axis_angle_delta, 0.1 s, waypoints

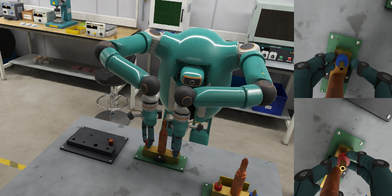R 507 -84 72, 3 5 -100, -88 -47 -5, 15, tips 0 -17 145, 12 14 145, -12 15 145. L 508 27 62, 0 -1 -100, 98 18 0, 30, tips 0 24 145, 12 -23 147, -12 -23 147. Base. Camera 1267 120 681, -85 -25 -47, -31 95 6

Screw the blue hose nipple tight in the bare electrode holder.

right position: 0.0 0.0 -0.3; rotation: 0.43 -0.88 0.19 0.1; gripper: 0.0; thumb: 0.0 2.1 -0.9; index: 0.0 -1.6 -0.7; middle: 0.0 -1.7 -0.7
left position: 0.0 0.0 0.0; gripper: 3.0; thumb: 0.0 0.0 0.0; index: 0.0 0.0 0.0; middle: 0.0 0.0 0.0
base: 0.0 0.0 0.0
